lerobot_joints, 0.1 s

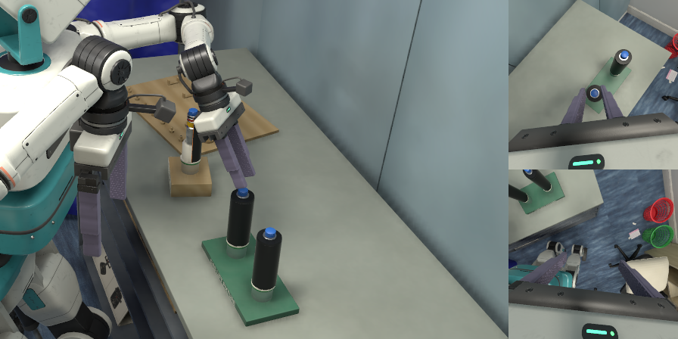R joints 141 63 -97 116 -50 113 -120, 300 -279 1152, 0 0 -100, 0 -100 0, 128. L joints 90 44 -79 123 -108 88 64, 474 124 982, 44 -11 -89, -25 -97 0, 36. Torso joints 332. Base. Camera 557 -1138 1864, -4 83 -56, 99 12 10
{"right_j1.pos": 141.0, "right_j2.pos": 62.5, "right_j3.pos": -96.7, "right_j4.pos": 115.8, "right_j5.pos": -50.1, "right_j6.pos": 113.3, "right_j7.pos": -119.7, "right_grip.pos": 100, "left_j1.pos": 90.4, "left_j2.pos": 43.6, "left_j3.pos": -79.1, "left_j4.pos": 122.8, "left_j5.pos": -108.1, "left_j6.pos": 87.5, "left_j7.pos": 63.9, "left_grip.pos": 28, "t1.pos": 332.1, "forward.pos": 0.0, "left.pos": 0.0, "turn_left.pos": 0.0}

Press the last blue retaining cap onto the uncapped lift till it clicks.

{"right_j1.pos": 141.1, "right_j2.pos": 62.4, "right_j3.pos": -96.6, "right_j4.pos": 115.6, "right_j5.pos": -50.0, "right_j6.pos": 113.4, "right_j7.pos": -119.6, "right_grip.pos": 100, "left_j1.pos": 95.4, "left_j2.pos": 44.5, "left_j3.pos": -75.3, "left_j4.pos": 124.3, "left_j5.pos": -100.7, "left_j6.pos": 91.6, "left_j7.pos": 64.5, "left_grip.pos": 49, "t1.pos": 330.7, "forward.pos": 0.0, "left.pos": 0.0, "turn_left.pos": 0.0}
